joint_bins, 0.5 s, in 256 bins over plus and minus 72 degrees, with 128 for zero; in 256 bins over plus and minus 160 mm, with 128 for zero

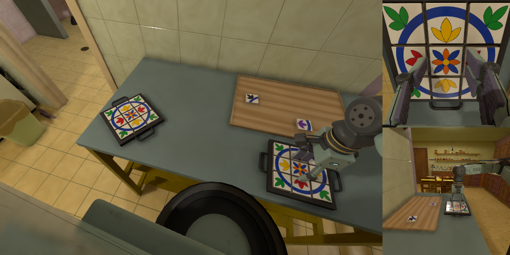R joints 104 104 -84 129 105 -86 112, 515 -222 39, 0 0 -100, 100 6 0, 58. Torso joints 590. Base. Head 20 55. Camera 223 25 511, 54 20 -82, 35 -94 0

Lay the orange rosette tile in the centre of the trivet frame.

131 133 143 126 137 122 127 198 128 128 128 128 128 128
